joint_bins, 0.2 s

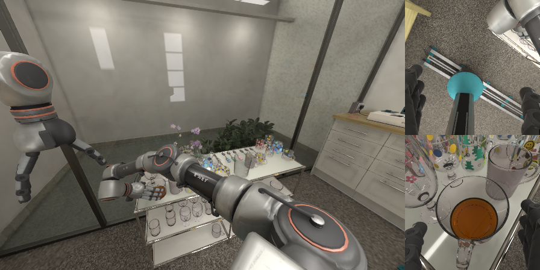R joints 87 7 -124 43 -110 90 32, 706 -300 758, 11 -76 -64, -99 -15 0, 126, tips 0 -73 145, 23 72 147, 0 72 147, -23 72 147. L joints 116 2 -94 57 -67 102 -34, 557 -43 1118, 0 0 -100, 0 -100 0, 126, tips 0 76 145, 23 -74 147, 0 -74 147, -23 -74 147. Torso joints 594. Base. Camera 111 -69 1357, 60 -68 -42, -75 -66 0

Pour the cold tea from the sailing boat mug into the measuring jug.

123 130 127 122 126 121 125 254 128 130 129 128 126 128 128 126 128 128 126 128 128 128 128 128 128 128 128 255 128 128 128 128 128 128 128 128 128 128 128 128 128 128 128 128
